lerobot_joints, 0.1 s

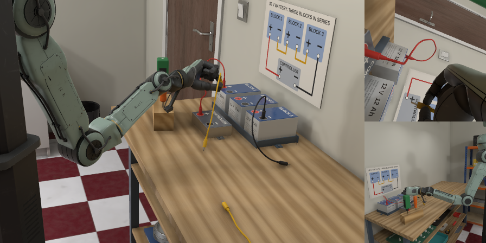R joints 17 15 96 -38 -27 -36, 731 -311 1024, 35 -91 -21, 92 29 26, 0, tips 23 44 128, 25 67 131, 8 54 75, -14 52 67. Torso joints 636. Base. Camera -733 -627 1530, 87 27 -40, 32 -95 4
{"j1.pos": 17.4, "j2.pos": 15.4, "j3.pos": 96.1, "j4.pos": -37.8, "j5.pos": -27.1, "j6.pos": -35.6, "grip.pos": 0, "thumb_x.pos": 22.9, "thumb_y.pos": 43.6, "thumb_z.pos": 128.5, "index_x.pos": 24.9, "index_y.pos": 66.7, "index_z.pos": 130.7, "middle_x.pos": 8.3, "middle_y.pos": 54.2, "middle_z.pos": 75.3, "ring_x.pos": -13.6, "ring_y.pos": 52.2, "ring_z.pos": 66.8, "t1.pos": 636.0, "forward.pos": 0.0, "left.pos": 0.0, "turn_left.pos": 0.0}

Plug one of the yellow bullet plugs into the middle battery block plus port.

{"j1.pos": 20.2, "j2.pos": 19.0, "j3.pos": 92.8, "j4.pos": -19.7, "j5.pos": -28.1, "j6.pos": -56.1, "grip.pos": 1, "thumb_x.pos": 25.0, "thumb_y.pos": 65.6, "thumb_z.pos": 115.3, "index_x.pos": 29.1, "index_y.pos": 45.0, "index_z.pos": 115.5, "middle_x.pos": 8.3, "middle_y.pos": 54.2, "middle_z.pos": 75.0, "ring_x.pos": -13.6, "ring_y.pos": 52.3, "ring_z.pos": 66.8, "t1.pos": 636.0, "forward.pos": 0.0, "left.pos": 0.0, "turn_left.pos": 0.0}
